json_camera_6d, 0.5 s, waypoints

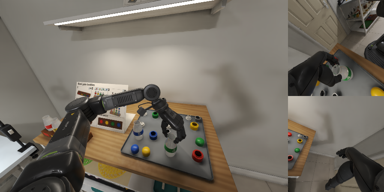R 380 10 135, 7 87 49, 63 -42 65, 96, tips 15 -12 123, 21 106 124, 4 106 125, -13 107 122, -28 104 102. L 122 183 460, 7 87 49, -81 -23 53, 29, tips 15 -24 124, 24 -67 125, 7 -68 125, -10 -40 59, -21 -40 54. Base. Camera 510, -7 -87 -49
{"right": {"position": [0.380, 0.010, 0.135], "rotation": [-0.770, -0.261, 0.583, 0.634, -0.418, 0.650], "gripper": 0.096, "thumb": [0.015, -0.012, 0.123], "index": [0.021, 0.106, 0.124], "middle": [0.004, 0.106, 0.125], "ring": [-0.013, 0.107, 0.122], "little": [-0.028, 0.104, 0.102]}, "left": {"position": [0.122, 0.183, 0.460], "rotation": [-0.575, 0.438, -0.691, -0.815, -0.233, 0.531], "gripper": 0.029, "thumb": [0.015, -0.024, 0.124], "index": [0.024, -0.067, 0.125], "middle": [0.007, -0.068, 0.125], "ring": [-0.010, -0.040, 0.059], "little": [-0.021, -0.040, 0.054]}, "base": [0.000, 0.000, 0.000]}

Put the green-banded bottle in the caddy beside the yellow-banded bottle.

{"right": {"position": [0.381, 0.010, 0.135], "rotation": [-0.770, -0.261, 0.583, 0.634, -0.418, 0.650], "gripper": 0.096, "thumb": [0.015, -0.012, 0.123], "index": [0.021, 0.106, 0.124], "middle": [0.004, 0.106, 0.125], "ring": [-0.013, 0.107, 0.122], "little": [-0.028, 0.104, 0.102]}, "left": {"position": [0.075, 0.134, 0.423], "rotation": [-0.506, 0.455, -0.733, -0.859, -0.195, 0.473], "gripper": 0.014, "thumb": [0.016, -0.040, 0.120], "index": [0.023, -0.059, 0.123], "middle": [0.006, -0.060, 0.123], "ring": [-0.011, -0.042, 0.056], "little": [-0.021, -0.042, 0.050]}, "base": [0.000, 0.000, 0.000]}
